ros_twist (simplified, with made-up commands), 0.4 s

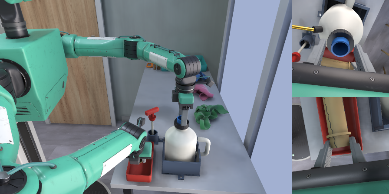R 474 -197 98, 5 44 -90, 99 -12 0, 36. L 653 -120 231, -2 0 -100, -5 -100 0, 57. Base. Camera 506 -775 685, 1 88 -48, 100 -3 -3

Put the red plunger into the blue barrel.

right_twist: {linear: {x: 0.000, y: 0.000, z: 0.000}, angular: {x: 0.00, y: 0.00, z: 0.00}}
right_gripper: {position: 0.023}
left_twist: {linear: {x: -0.110, y: 0.140, z: 0.060}, angular: {x: 0.00, y: 0.00, z: 0.62}}
left_gripper: {position: 0.050}
cmd_vel: {linear: {x: 0.000, y: 0.000}, angular: {z: 0.000}}
